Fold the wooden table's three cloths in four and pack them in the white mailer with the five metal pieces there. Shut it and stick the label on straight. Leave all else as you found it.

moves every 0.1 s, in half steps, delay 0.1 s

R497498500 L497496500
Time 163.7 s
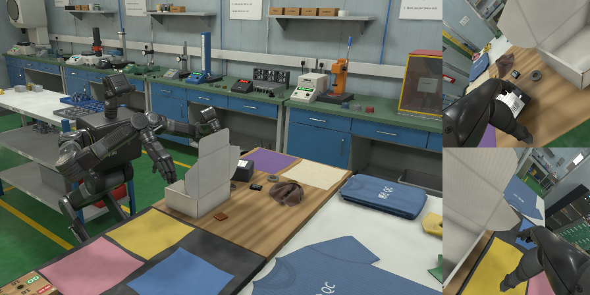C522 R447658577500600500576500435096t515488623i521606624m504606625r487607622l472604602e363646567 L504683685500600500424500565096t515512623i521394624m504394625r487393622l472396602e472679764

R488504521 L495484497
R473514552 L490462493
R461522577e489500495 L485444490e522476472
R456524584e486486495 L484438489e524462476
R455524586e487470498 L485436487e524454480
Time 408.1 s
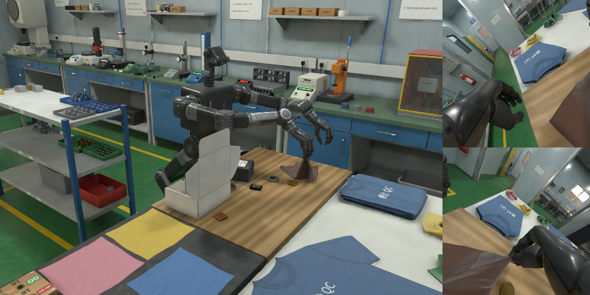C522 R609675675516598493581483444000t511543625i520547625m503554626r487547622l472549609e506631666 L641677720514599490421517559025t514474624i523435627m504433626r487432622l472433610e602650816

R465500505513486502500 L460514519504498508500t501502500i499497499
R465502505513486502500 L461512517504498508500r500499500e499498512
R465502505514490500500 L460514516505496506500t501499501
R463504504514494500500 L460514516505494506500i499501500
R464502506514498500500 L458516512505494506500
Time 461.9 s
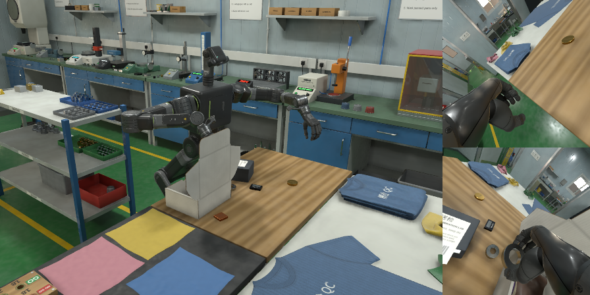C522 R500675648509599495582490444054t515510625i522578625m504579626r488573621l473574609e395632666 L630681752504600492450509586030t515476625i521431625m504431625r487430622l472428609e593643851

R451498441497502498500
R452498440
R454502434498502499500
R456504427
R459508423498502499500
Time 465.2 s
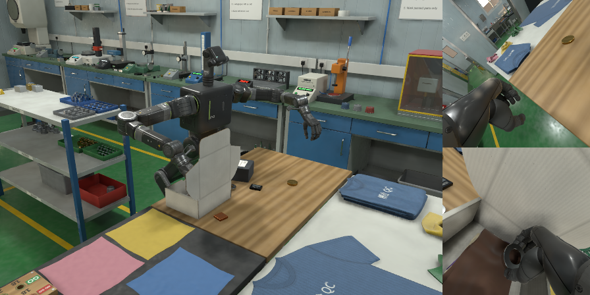C522 R479695608510599492579487441054t515510625i521578625m504579626r488573621l473574609e392635669 L630681752504600492450509586030t515476625i521431625m504431625r487430622l472428609e593643851

R502508501
R500510503502500501500
R500510503
R502510501
R500508500t502532494i499482497r500499500
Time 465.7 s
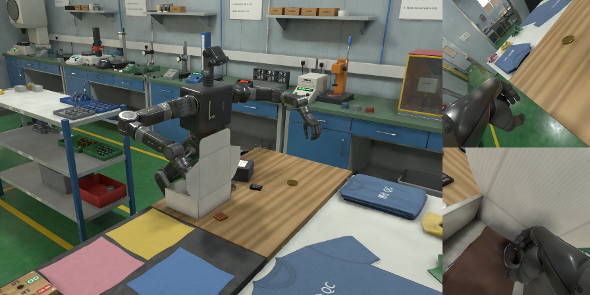C522 R479698608510599493580488441054t515510625i521578625m504579626r488573621l473574609e392634668 L630681752504600492450509586030t515476625i521431625m504431625r487430622l472428609e593643851

R500508500500500503500r500498500l500498500
R500508500
R502508501r500496499
R502510501
R502510501502498501500
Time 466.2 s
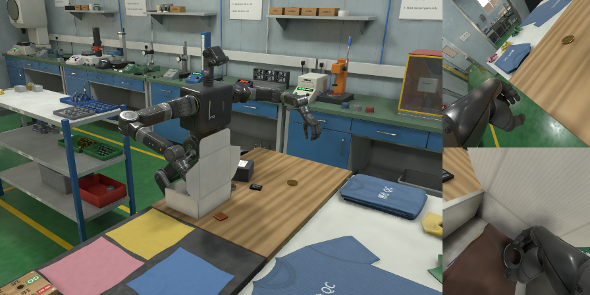C522 R479701608508599494580489441054t516510625i521578626m504579626r487571621l472572609e393634667 L630681752504600492450509586030t515476625i521431625m504431625r487430622l472428609e593643851

R502510501
R502510501
R499512502500500503500
R500496500500500500500
R499492502500500500500
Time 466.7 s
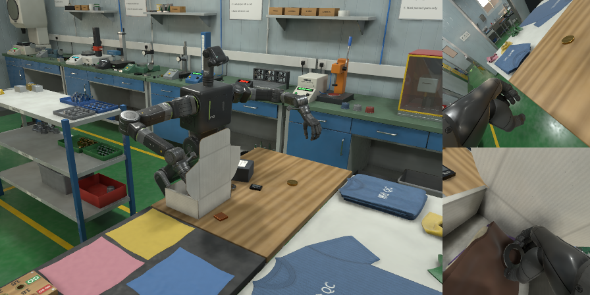C522 R479703608508600494580490441054t516510625i521578626m504579626r487571621l472572609e395633666 L630681752504600492450509586030t515476625i521431625m504431625r487430622l472428609e593643851

hold
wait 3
Rt501531494
R500498500500500503500t500523496i500488498m500492498r500502500l500504501
Rt499509500i500499500m500501500r500509501l500510501
Rt499499500i500507500m500506500r500513501l501512501
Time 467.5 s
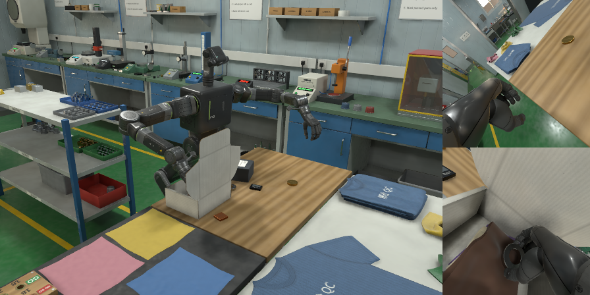C522 R479702608507600495580491441054t516510624i521579626m504579626r487572621l472575610e394633666 L630681752504600492450509586030t515476625i521431625m504431625r487430622l472428609e593643851

Rt499497500i500508500m500507500r500514500l500512499
Ri500507499m501506499
Rt499497500i500503500m500503500
Rt500499500m501500500
Ri500499500m500499500
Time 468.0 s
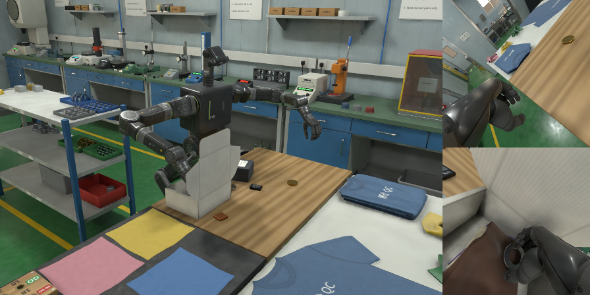C522 R479702608507600495580491441066t515506625i521587626m504587625r487587621l472589609e394633666 L630681752504600492450509586030t515476625i521431625m504431625r487430622l472428609e593643851

Rt500502500r500498500l500499500
Rt500507500i500496500m500499500r500495500l500495500
Rt501513499i500494500m500497499r500494500
Rm500497500l500496500
Rt500496500i500503500m500501500r500504500l500503500
Rt500493500l501503500
Rt500492500
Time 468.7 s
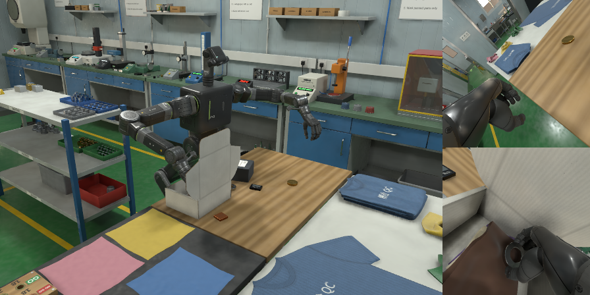C522 R479702608507600495580491441057t515513624i521584625m504586625r487582621l472584609e394633666 L630681752504600492450509586030t515476625i521431625m504431625r487430622l472428609e593643851

Rt500496500
R500484503t500499500l500501500
R499464502t500501500
R497436508
R497416515500500497500l500501500
